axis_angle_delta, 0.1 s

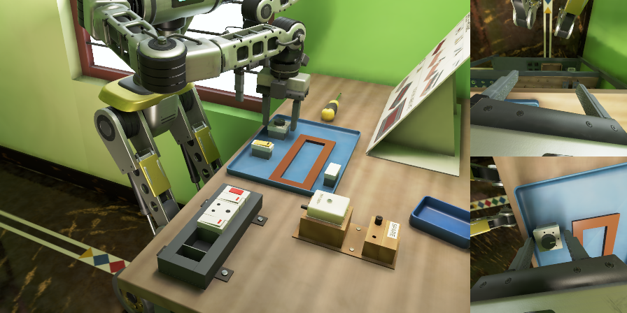R 422 -30 39, 0 0 -100, 97 26 0, 57. L 280 59 56, 0 0 -100, 0 100 0, 110. Camera 870 -801 470, -51 69 -51, 79 61 2

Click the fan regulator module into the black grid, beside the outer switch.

right position: 0.0 0.0 0.0; gripper: 1.7
left position: 0.0 0.0 0.0
